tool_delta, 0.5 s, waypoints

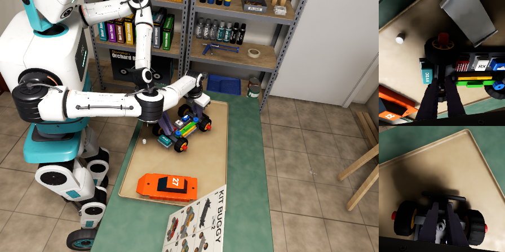R 121 860 907, 19 96 22, 76 0 -65, 15. L -9 828 762, 45 86 -25, 50 0 87, 15. Base. Camera 901, 7 72 69, 100 -9 0

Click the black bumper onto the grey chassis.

R502500495501497500485 L500500500500501501486 B500500500
